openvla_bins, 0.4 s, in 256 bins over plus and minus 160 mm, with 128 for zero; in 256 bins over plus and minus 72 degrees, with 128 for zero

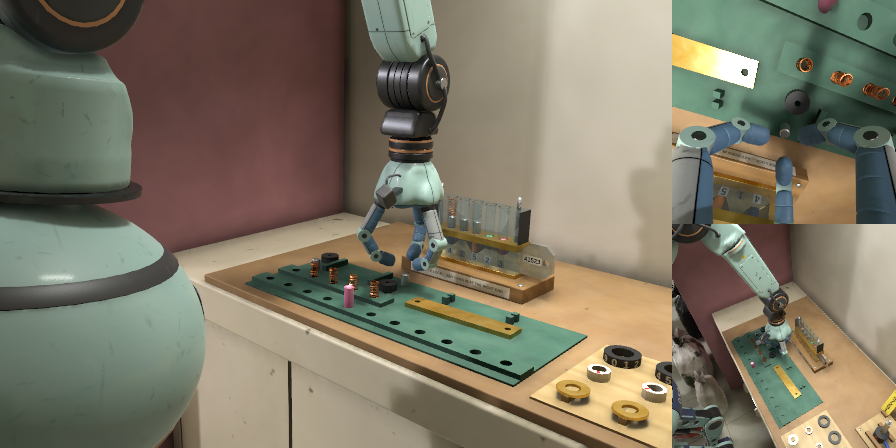R 99 57 973, -1 97 25, -57 -21 79, 32, tips 0 -24 133, 21 12 133, -21 12 133. Base. Camera 341, 1 -97 -26

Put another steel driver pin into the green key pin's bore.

127 145 132 128 128 128 28 128 132 128 123 125 128 132 125 128 128 128 128
